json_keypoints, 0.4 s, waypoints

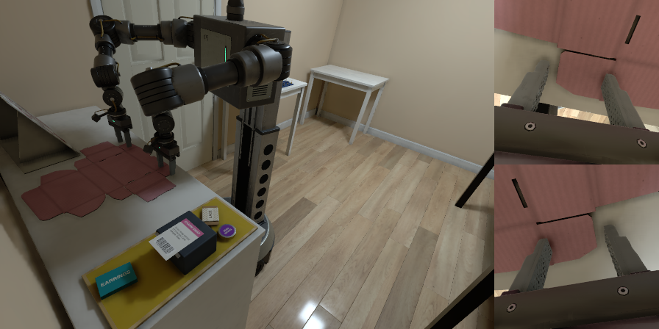R 460 -227 823, -2 6 -100, 29 -96 -6, 60. L 376 56 824, 1 -5 -100, 29 -96 6, 60. Base. Camera 639 868 1407, -53 -64 -55, -80 59 9
{"right": {"points": [462.0, -234.0, 943.0, 448.5, -188.5, 825.7, 471.8, -265.3, 820.7]}, "left": {"points": [374.6, 62.3, 943.8, 387.5, 17.3, 826.2, 364.6, 94.2, 821.7]}, "base": [0.0, 0.0, 0.000]}

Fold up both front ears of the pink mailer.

{"right": {"points": [462.0, -233.1, 931.8, 448.6, -187.5, 814.5, 472.0, -264.3, 809.6]}, "left": {"points": [374.9, 61.8, 931.8, 387.8, 16.6, 814.3, 365.0, 93.5, 809.7]}}
